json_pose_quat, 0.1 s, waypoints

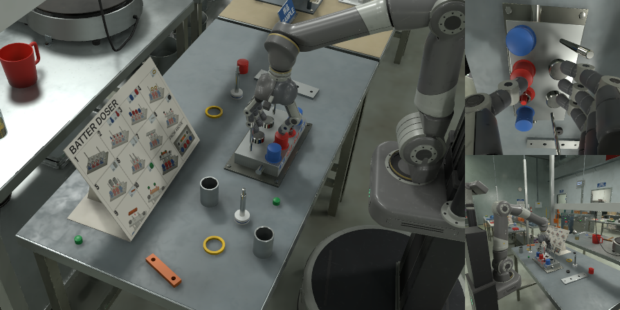R 469 4 934, 5 -1 -100, 98 -21 5, 47, tips 0 -35 173, 30 35 178, 0 35 178, -30 35 178. Base. Camera 352 1274 2017, 13 -71 -69, -98 -20 3
{"arm": {"position": [0.469, 0.004, 0.934], "rotation": [0.017, 0.779, 0.627, 0.017], "gripper": 0.047, "thumb": [0.000, -0.035, 0.173], "index": [0.030, 0.035, 0.178], "middle": [0.000, 0.035, 0.178], "ring": [-0.030, 0.035, 0.178]}, "base": [0.000, 0.000, 0.000]}

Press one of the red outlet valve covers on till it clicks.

{"arm": {"position": [0.471, 0.003, 0.916], "rotation": [0.036, 0.776, 0.629, 0.029], "gripper": 0.053, "thumb": [0.000, -0.041, 0.178], "middle": [0.000, 0.036, 0.178]}}
